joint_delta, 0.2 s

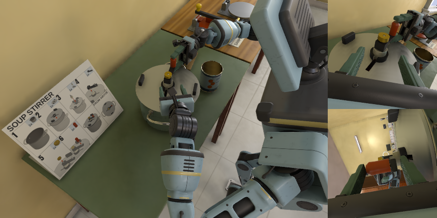R joints 94 46 -71 100 -24 30 11, 548 -46 228, 17 99 0, 0 0 -100, 68. L joints 80 56 -47 132 -117 38 19, 489 98 240, 55 -79 -26, -82 -57 0, 68. Torso joints 418. Base. Camera 254 633 906, 27 -53 -80, -89 -45 0

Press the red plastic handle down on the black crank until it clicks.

R502497499499499497501500 B500500500
